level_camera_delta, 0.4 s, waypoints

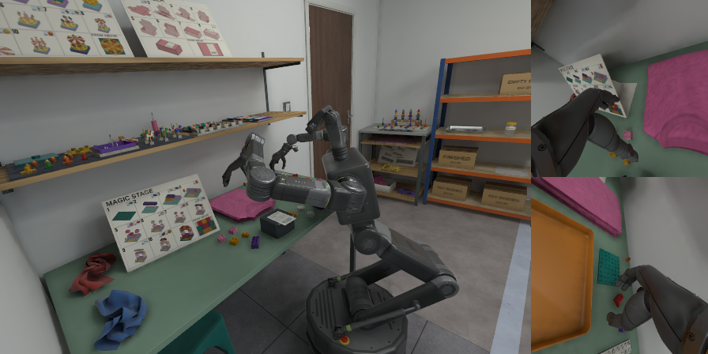R 38 550 1672, -7 97 21, -95 0 -30, 53, tips 15 13 124, 24 81 125, 6 81 125, -10 40 66, -22 39 59. L -171 428 1143, 0 100 0, 99 0 -13, 96, tips 15 12 123, 21 -106 124, 4 -106 125, -13 -107 122, -28 -104 102. Base. Camera 648, -3 34 94, 100 9 0

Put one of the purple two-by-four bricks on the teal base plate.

R500500500500500500501t500500500i500500500m500500500r500500501l500500501 L501500500500500500500 B512462528
